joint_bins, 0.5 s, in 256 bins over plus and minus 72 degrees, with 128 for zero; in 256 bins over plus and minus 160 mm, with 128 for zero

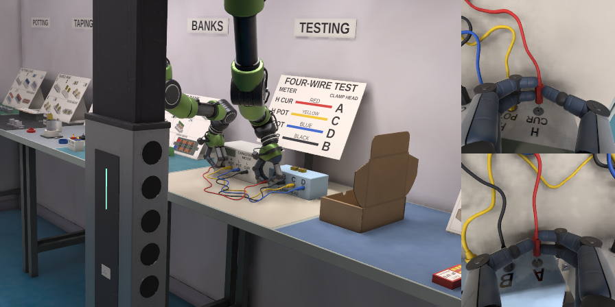R joints -36 26 49 -27 -93 -52, 504 46 32, 1 14 -99, -4 99 14, 6, tips 0 -14 128, 12 8 130, -12 9 130. L joints 8 8 74 -32 -77 -97, 503 319 31, -2 -14 -99, 8 99 -14, 5, tips 0 13 127, 12 -8 130, -12 -9 130. Torso joints 821. Base. Camera -957 -1302 528, 68 71 -19, 73 -68 5

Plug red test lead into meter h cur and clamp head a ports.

130 133 120 128 131 128 0 128 129 128 128 127 128 128 128 128 128 132 123 128 129 129 0 128 128 128 128 128 128 128 128 128 128 128 128 128
